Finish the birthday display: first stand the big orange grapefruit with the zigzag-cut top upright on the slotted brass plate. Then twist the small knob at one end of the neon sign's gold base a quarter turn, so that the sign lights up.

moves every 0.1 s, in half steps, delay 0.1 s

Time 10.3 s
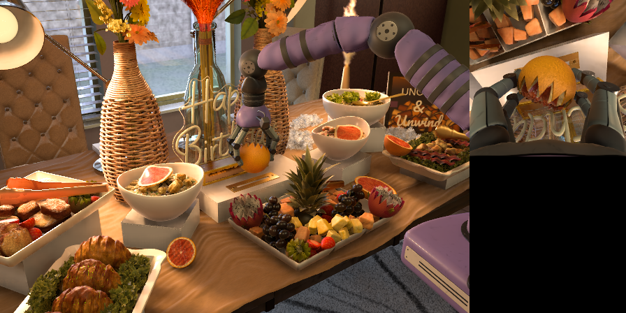C524 R509627536500600500407500464072t519455646i518543646m482541646r482455647e578544505

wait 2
R494500502
R494508502
R497522503
R499532504
R499534504
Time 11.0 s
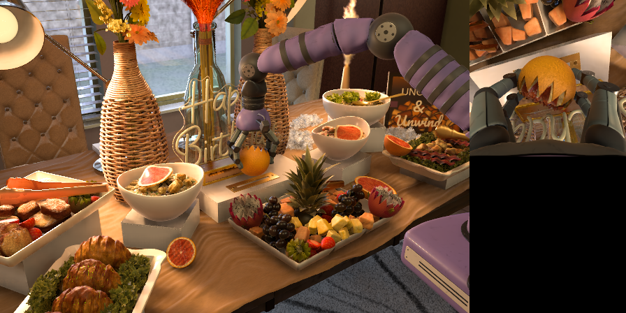C524 R509630536500600500407500464072t519455646i518543646m482541646r482455647e577544505

R499532503
R497526503
R495518504
hold
hold
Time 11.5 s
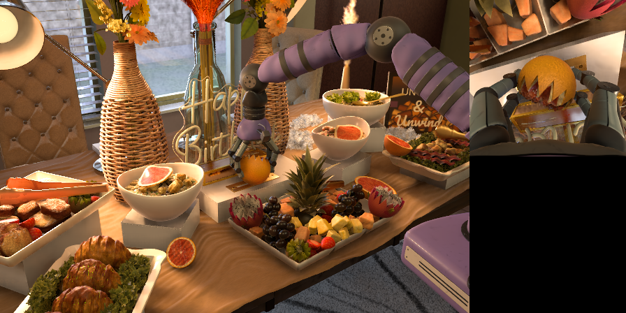C524 R509636537500600500407500464072t519455646i518543646m482541646r482455646e576546507

R494508502t500512499i500483498m500482498r500517499
Rt500504500i500494500m500494500r500506500
Rt500499500i500501500m500501500r500499500
Rt500499500i500501500m500501500r500499500
Rt500499500i500502500m500502500r500499500
Rt500498500i500502500m500502500r500499500
Rt500495500i500507500m500507500r500495500
